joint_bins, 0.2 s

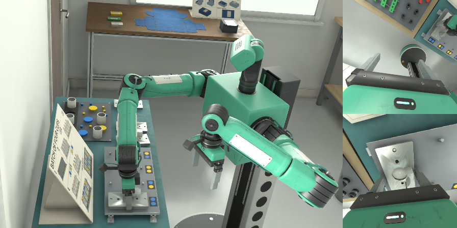R joints 97 -1 -106 70 -72 77 -93, 603 111 42, -8 3 -100, -34 -94 0, 80. L joints 127 65 -95 106 -66 113 -135, 473 380 337, 0 0 -100, 0 -100 0, 110. Torso joints 589. Camera 1173 1302 1228, -44 -74 -51, -89 45 12

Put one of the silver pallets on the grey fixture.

129 129 128 129 128 128 128 162 128 128 128 128 128 128 128 255 128
